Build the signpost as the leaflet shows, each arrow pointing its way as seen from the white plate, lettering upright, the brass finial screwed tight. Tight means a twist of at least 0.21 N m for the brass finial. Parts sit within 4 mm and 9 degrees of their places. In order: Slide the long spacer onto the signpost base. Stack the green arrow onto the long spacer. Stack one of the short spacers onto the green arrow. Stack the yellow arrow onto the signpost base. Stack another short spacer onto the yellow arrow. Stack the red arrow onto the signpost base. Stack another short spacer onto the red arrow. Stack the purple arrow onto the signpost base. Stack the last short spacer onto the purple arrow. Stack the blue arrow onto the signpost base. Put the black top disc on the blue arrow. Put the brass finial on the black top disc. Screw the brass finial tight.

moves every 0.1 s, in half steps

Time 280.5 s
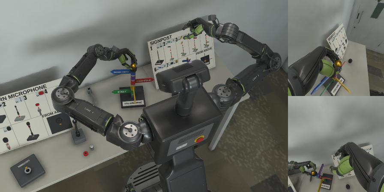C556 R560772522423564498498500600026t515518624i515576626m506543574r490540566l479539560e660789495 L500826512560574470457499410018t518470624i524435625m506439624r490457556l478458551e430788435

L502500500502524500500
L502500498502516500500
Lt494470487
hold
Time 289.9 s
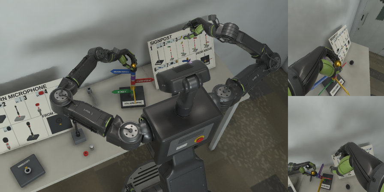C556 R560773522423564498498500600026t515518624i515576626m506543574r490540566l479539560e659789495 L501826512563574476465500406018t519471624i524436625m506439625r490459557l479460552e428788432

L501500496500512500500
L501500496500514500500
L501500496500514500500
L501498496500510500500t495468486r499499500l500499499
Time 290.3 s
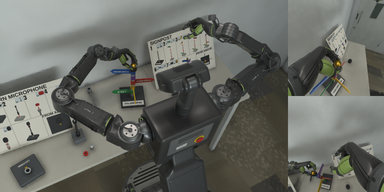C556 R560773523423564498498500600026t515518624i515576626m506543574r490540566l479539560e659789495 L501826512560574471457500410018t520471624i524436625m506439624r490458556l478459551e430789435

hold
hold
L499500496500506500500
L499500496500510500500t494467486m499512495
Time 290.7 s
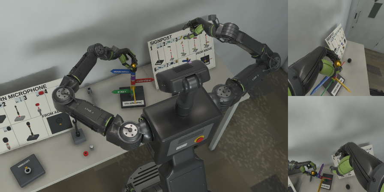C556 R560772522423564498498500600026t515518624i515576626m506543574r490540566l479539560e659789495 L501826512559574469454500411018t520471624i524436625m506439624r489457556l478458551e430790436

L501500496500512500500
L501500496500512498500
L499500496500510498500t493467485
Le503496505
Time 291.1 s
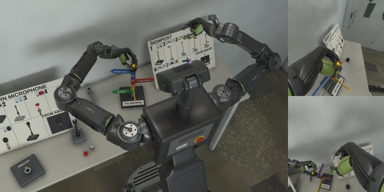C556 R560773522423564498498500600026t515518624i515576626m506543574r490540566l479539560e659789495 L501826512558574465449500414017t519471624i524437625m505440624r489457556l478458551e431791438

Re500500500
Lt492468486
hold
hold
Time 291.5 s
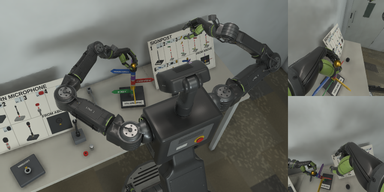C556 R561773522423564498498500600026t515518624i515576626m506543574r490540566l479539560e659789495 L501826512558574465449500414018t519470624i524437625m505439624r489457556l478458551e431791438

L499500496500506500500t491468486
L499500496500510500500
L499500496500512500500
L499500496500512500500
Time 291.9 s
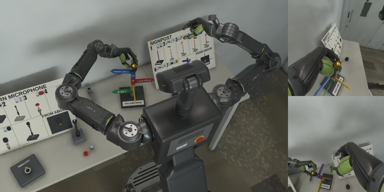C556 R560773522423564498498500600026t515518624i515576626m506543574r490540566l479539560e659789495 L501826512555574462444500417018t518470624i524436626m505439624r489457556l478458551e433791440

L499500496500510500500
L499500496
Lt491468485m501511496
hold
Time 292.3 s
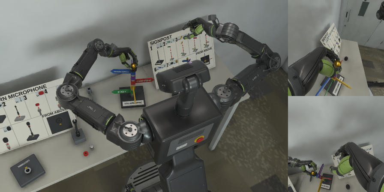C556 R560773522423564498498500600026t515518624i515576626m506543574r490540566l479539560e659789495 L501826512554574461442500419018t517470624i524436626m505439624r489457556l478458551e433792441

hold
L499500496500506500500
L499500496500512500500t490468485
L499500496500514500500
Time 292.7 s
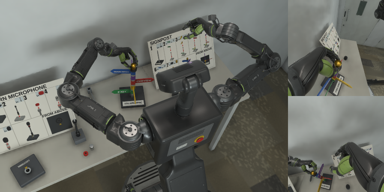C556 R560773522423564498498500600026t515518624i515576626m506543574r490540566l479539560e659789495 L501826512552574458438500422009t503462620i524437626m506440624r489457556l478458551e434792443

L501498496500514498500t500472488i497519492m500511496e512500516
Re498498500 L501498494t517481493i497519493m499514493
hold
Lt516480493
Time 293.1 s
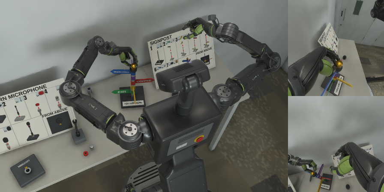C556 R560773523423564498498500600026t515518624i515576626m506543574r490540566l479539560e659789495 L501826512551574456435499424003t503457619i526438626m507442624r489457556l478458551e436792445

Lt515480492i495518493
hold
hold
L501498496500500500500
L502498498
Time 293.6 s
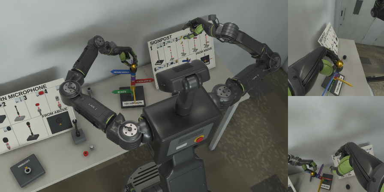C556 R560773523423564498498500600026t515518624i515576626m506543574r490540566l479539560e659789495 L500826513550575456434499424003t504458620i524438626m507443624r489457556l478458551e436792445

L500498500
L498498502502500500500
L497496503t511483492i498517494m498513495
L493492504502498502500m498514494
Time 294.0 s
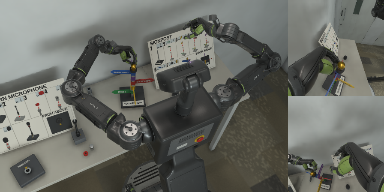C556 R561773523423564498498500600026t515518624i515576626m506543574r490540566l479539560e659789495 L501826514550575456434499424000t513449618i523446624m506444624r489457556l478458551e437792446

L491486506502494502500m498515493
L489478507502490502500t505485493i497512495m499515493
L490466502503486503500e493474487
L493456495503482503500e487468480
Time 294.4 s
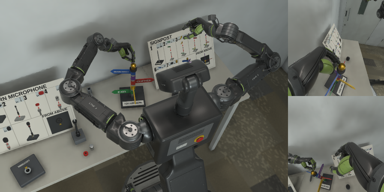C556 R560772522423564498498500600026t515518624i515576626m506543574r490540566l479539560e659789495 L499821516551577462441499419000t514450619i523450623m508445625r489457556l478458551e436789445

Re500502500 L497458495502482502500t504485493m497515493e490468482
L500466498502486500500t501508506i500498503m498505501r501503510l501503509e492480483
L500484498i500498503
L498492498500498500500t501508504i500500501m504499500
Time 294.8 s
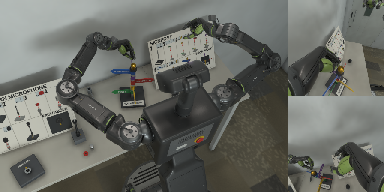C556 R560772522423564498498500600026t515518624i515576626m506543574r490540566l479539560e659789495 L499816516554577467448500415000t515453623i524447626m506448627r490460565l479461559e434784441

L498498498t501501501i499503499m501503498r500500501l500500501
Lt501501500m500503498r500499498l500499498
Li499503499r500500497
L496496493500498500500t500503500i500502499m500501499
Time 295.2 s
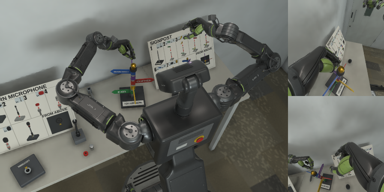C556 R560773522423564498498500600026t515518624i515576626m506543574r490540566l479539560e659789495 L499816516554577467448499414000t515452622i524447626m506448626r490460563l478460557e434784441

L488490482500492498500t500514502i501492501m500491500r499500500l501501500
L474480469499484494500t500531503i503477502m500476501r500500502l500500501
L456468451496472493500t500535502i501473501m500473501r500500502l500500502
L440458436496460491500t500526500i500478499m500477500r500500502l500500502
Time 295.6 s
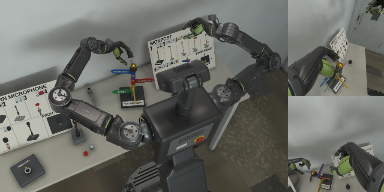C556 R560773523423564498498500600026t515518624i515576626m506543574r490540566l479539560e659789495 L492811509562574475464499407045t515483625i526423627m506423627r490460565l478460559e428783431

L428450426498452490500i498488498m500488499e460478370
L421446424498448490500m500495499
L421446426498448490500t500501500i498498499m500499499
L422448430500450490500
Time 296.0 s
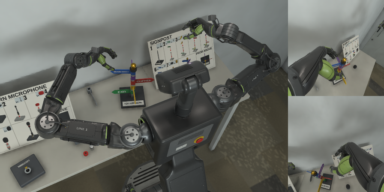C556 R560772522423564499498500600026t515518624i515576626m506543574r490540566l479539560e659790495 L475799494572569502503500400061t515491624i524415625m506415626r490460566l479461560e421780400

L420446430500448492500
L422444430501448494500
L424444429501450496500
L424444429501448496500
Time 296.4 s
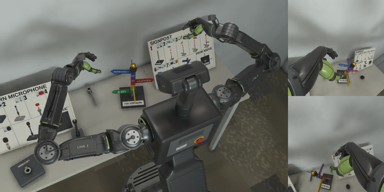C556 R560772522423564498498500600026t515518624i515576626m506543574r490540566l479539560e659790496 L457787480569565532542500409060t515491624i523415625m506415626r490460566l479461560e423786375

L428448428499448496500
L432450429500450498500
L441458440500458500500
L454470453500466500500
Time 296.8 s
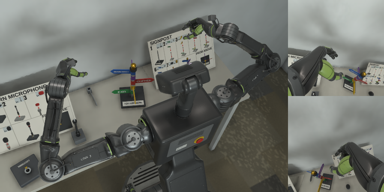C556 R560772522423564498498500600026t515518624i515576626m506543574r490540566l479539560e659790496 L442777466554564555571500430060t515491624i523415625m506415626r490460566l479461560e428793363

L470480466498476500500
L481488480498486500500
L492494492
hold
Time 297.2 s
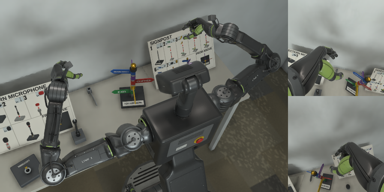C556 R560772522423564498498500600026t515518624i515576626m506543574r490540566l479539560e659790496 L438775463549564559578499437060t515491624i523415625m506415626r490460566l479461560e429795361

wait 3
L502498502
L503500503
L502500502
hold
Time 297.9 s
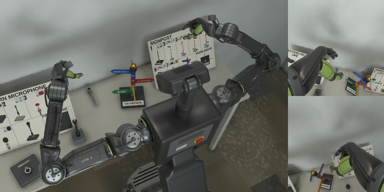C556 R560772522423564498498500600026t515518624i515576626m506543574r490540566l479539560e659790496 L439775463549565559578499437060t515491624i523415625m506415626r490460566l479461560e428795361

hold
hold
hold
hold
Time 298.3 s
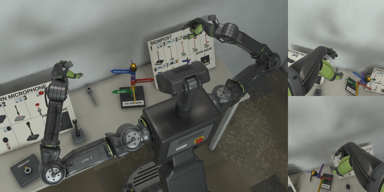C556 R560772522423564498498500600026t515518624i515576626m506543574r490540566l479539560e659790496 L439775463549565559578499437060t515491624i523415625m506415626r490460566l479461560e428795361

hold
hold
hold
hold
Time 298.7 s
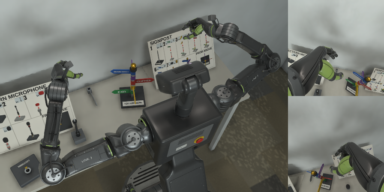C556 R560772522423564498498500600026t515518624i515576626m506543574r490540566l479539560e659790496 L439775463549565559578499437060t515491624i523415625m506415626r490460566l479461560e428795361

done
